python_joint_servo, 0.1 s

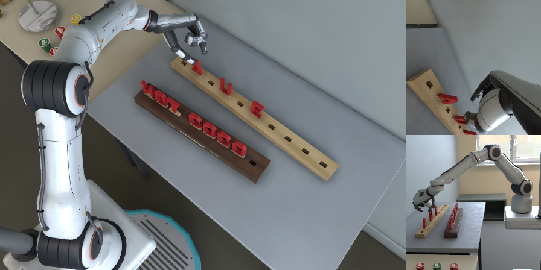R joints -34 38 81 -84 73 34, 721 202 154, 3 -65 -76, 100 -1 5, 18, tips 21 39 176, 22 95 179, 9 62 105, -14 57 94, -31 55 85. Torso joints 530. Base. Camera 193 -308 1035, 31 30 -90, 66 -75 -2
arm.servo_j([-0.599, 0.661, 1.414, -1.460, 1.274, 0.600])
arm.gripper.move(0.018)
arm.move_thumb(0.021, 0.039, 0.176)
arm.move_index(0.022, 0.095, 0.179)
arm.move_middle(0.009, 0.062, 0.105)
arm.move_ring(-0.014, 0.057, 0.094)
arm.move_little(-0.031, 0.055, 0.085)
torso.move(0.530)
base.move(0.000, 0.000, 0.000)

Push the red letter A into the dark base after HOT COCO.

arm.servo_j([-0.614, 0.730, 1.346, -1.465, 1.282, 0.611])
arm.move_index(0.021, 0.094, 0.178)
arm.move_ring(-0.014, 0.057, 0.093)
arm.move_little(-0.030, 0.056, 0.085)
